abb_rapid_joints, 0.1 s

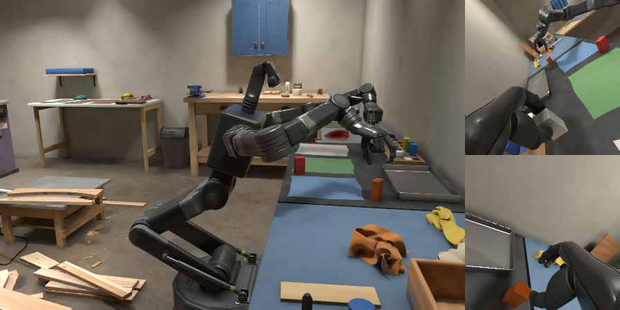R joints 129 65 -89 114 -124 92 -107, 579 -360 138, 22 -13 -97, 83 -49 26, 52, tips 15 13 124, 23 81 126, 6 80 125, -10 40 66, -21 39 60. L joints 110 37 -64 50 125 -94 -64, 640 220 136, 0 -28 -96, -6 96 -28, 19, tips 16 -28 125, 23 -63 125, 6 -62 125, -10 -43 56, -22 -41 51. Torso joints 104. Base. Camera 320 -1647 459, -17 96 -24, 99 17 -2
T_ROB_R: MoveAbsJ [128.9,64.9,-89.2,113.9,-124.4,92.5,-106.5], vmax, fine, tool0;
T_ROB_R: g_MoveTo 52.1;
T_ROB_R: Set_thumb [14.9,13.4,124.3];
T_ROB_R: Set_index [23.4,80.6,125.5];
T_ROB_R: Set_middle [5.9,80.3,124.8];
T_ROB_R: Set_ring [-9.9,40.2,66.1];
T_ROB_R: Set_little [-21.3,39.1,59.8];
T_ROB_L: MoveAbsJ [110.5,37.2,-64.4,50.0,125.4,-93.9,-63.5], vmax, fine, tool0;
T_ROB_L: g_MoveTo 19.2;
T_ROB_L: Set_thumb [15.5,-28.2,124.5];
T_ROB_L: Set_index [23.2,-62.7,125.1];
T_ROB_L: Set_middle [6.5,-62.1,125.3];
T_ROB_L: Set_ring [-10.0,-43.2,55.7];
T_ROB_L: Set_little [-21.7,-41.3,50.8];
Set_torso [104.3];
Set_base [0.0,0.0,0.0];

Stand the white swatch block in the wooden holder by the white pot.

T_ROB_R: g_MoveTo 52.4;
T_ROB_R: Set_thumb [15.1,12.6,124.3];
T_ROB_R: Set_index [23.3,80.7,125.5];
T_ROB_R: Set_middle [5.9,80.1,124.8];
T_ROB_R: Set_ring [-9.9,40.2,65.7];
T_ROB_R: Set_little [-20.7,39.1,59.8];
T_ROB_L: MoveAbsJ [110.0,37.9,-64.9,54.2,122.1,-84.9,-55.4], vmax, fine, tool0;
T_ROB_L: g_MoveTo 4.8;
T_ROB_L: Set_thumb [17.0,-49.8,117.7];
T_ROB_L: Set_index [22.6,-53.4,122.3];
T_ROB_L: Set_middle [5.2,-50.6,120.3];
T_ROB_L: Set_ring [-10.2,-43.5,55.4];
T_ROB_L: Set_little [-21.3,-41.3,50.7];
